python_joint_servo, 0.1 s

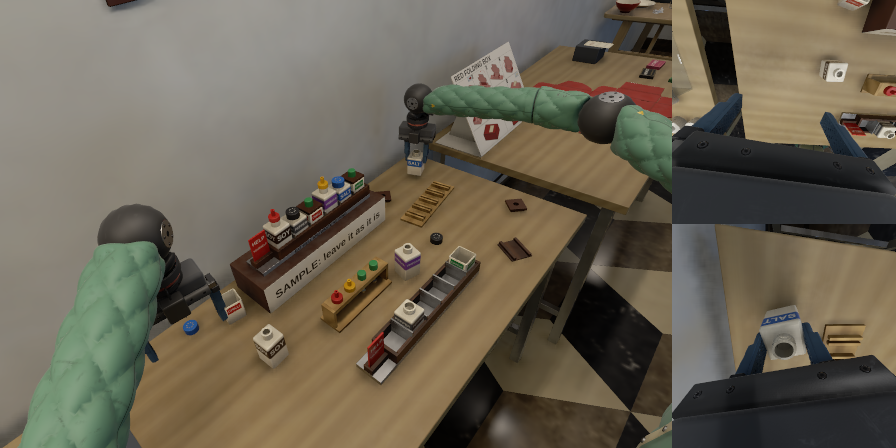R joints 91 31 -99 49 -83 84 -102, 1049 -372 68, 0 0 -100, -87 -49 0, 48. L joints 113 71 -101 104 99 -98 33, 712 511 266, 0 0 -100, 0 -100 0, 110. Torso joints 534. Camera 216 522 807, 64 -42 -64, -60 -79 -9
right.servo_j([1.594, 0.538, -1.736, 0.850, -1.454, 1.463, -1.776])
right.gripper.move(0.048)
left.servo_j([1.969, 1.246, -1.765, 1.815, 1.732, -1.712, 0.568])
left.gripper.move(0.110)
torso.move(0.534)

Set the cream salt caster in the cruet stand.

right.servo_j([1.637, 0.596, -1.734, 1.006, -1.460, 1.480, -1.653])
right.gripper.move(0.038)
left.servo_j([1.970, 1.248, -1.764, 1.817, 1.732, -1.713, 0.569])
